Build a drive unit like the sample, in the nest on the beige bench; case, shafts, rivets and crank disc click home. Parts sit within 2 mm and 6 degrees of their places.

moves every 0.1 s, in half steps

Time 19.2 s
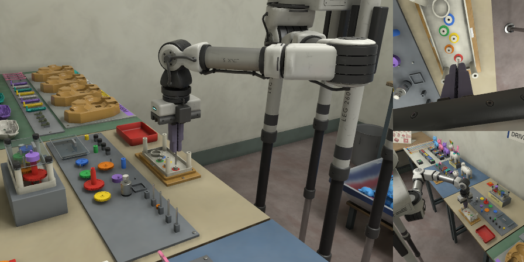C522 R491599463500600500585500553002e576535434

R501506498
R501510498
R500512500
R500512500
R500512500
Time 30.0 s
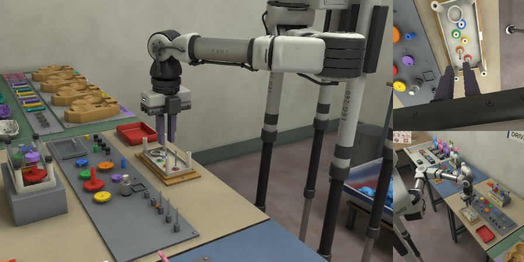C522 R485593461500600500585500553016e570532433

R500494402
R501504391
R501508391
R500510393
R501512395
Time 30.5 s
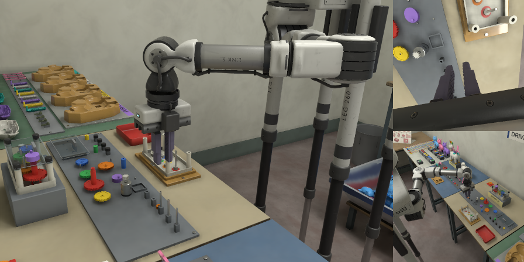C522 R485595434501600500585499553016e575533434

R503512401
R503512414
R501514431
R499514453497502501500
R499514475
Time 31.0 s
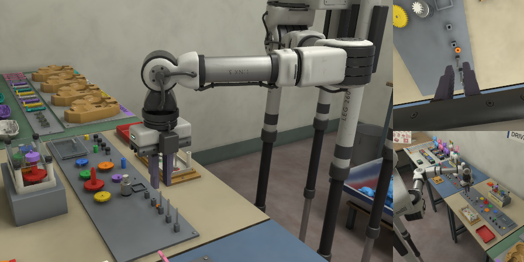C522 R486598417501600500585499553016e575535434

R498510490
R499506497
hold
hold
hold
R500512500
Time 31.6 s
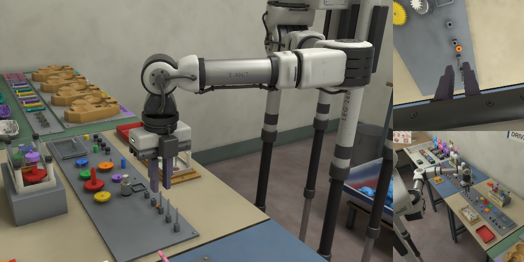C522 R486599416501600500585500553016e574536433

R500524500
R500528500
R500520500
R499512502
hold
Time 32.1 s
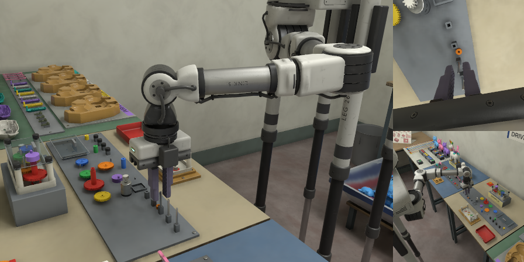C522 R486604416501600500585500553016e574538433

hold
hold
R500500500500500500484
hold
hold
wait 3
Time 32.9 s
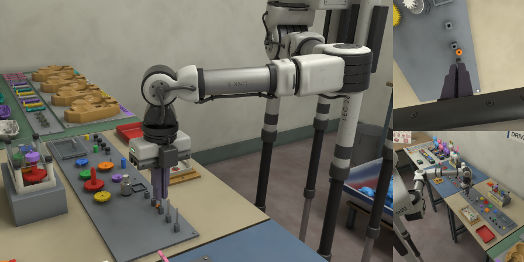C522 R486604416501600500585500553002e574539433

R500498500
R500488500
R500474500
R502450501
R501430507
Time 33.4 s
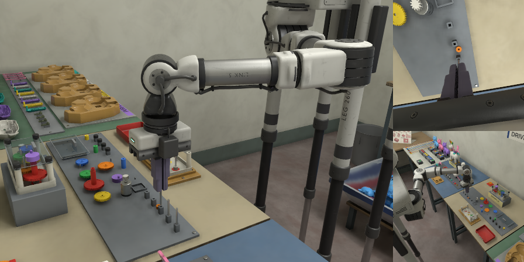C522 R486597417501600499585500553002e574536433

R501428538
R500438572501500498500
R501454597
R500462603
R500470607
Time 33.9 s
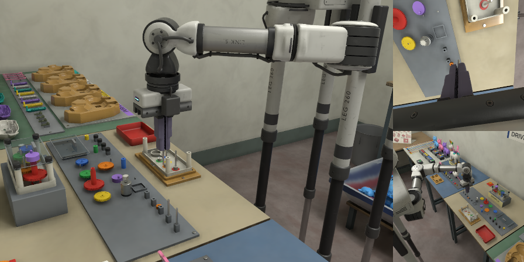C522 R486584436501600499585500553002e576527434

R500474607
R501482610
R501490610
R500504607
R501520601
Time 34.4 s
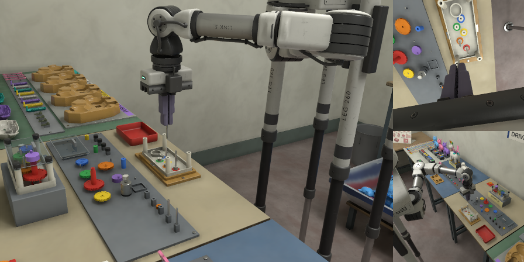C522 R485581463501600499585500553002e571523435

R502548577
R501570547e476534495
R499574520e485540495
R499562506e494538495
R500542500
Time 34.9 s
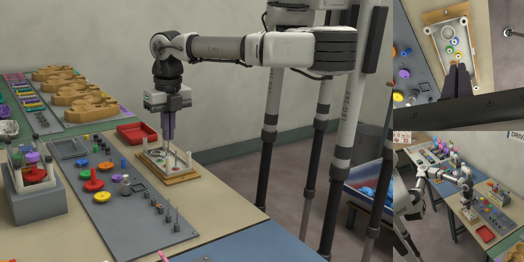C522 R485597472501600499585500553002e566530434

R500528500
hold
hold
R500500500
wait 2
R500502500
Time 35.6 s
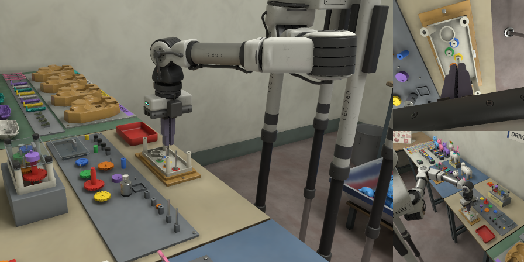C522 R485599472501600499585500553002e566532433

R500506500
R500510500
R500512500
R500512500
R500512500
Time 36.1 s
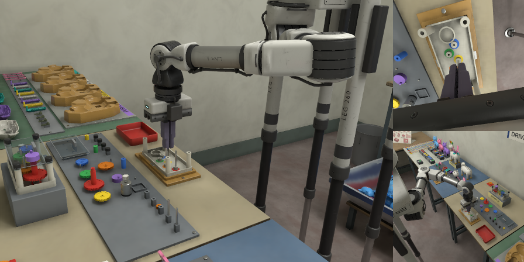C522 R485602472500600499585500553002e566533433

R500512500
R500514500
R500518500
R500522500
hold
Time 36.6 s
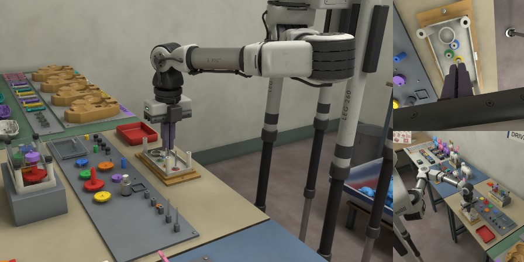C522 R485602472500600499585500553002e565533433

hold
R501516498
R501510498
R501506498
R500502500
hold
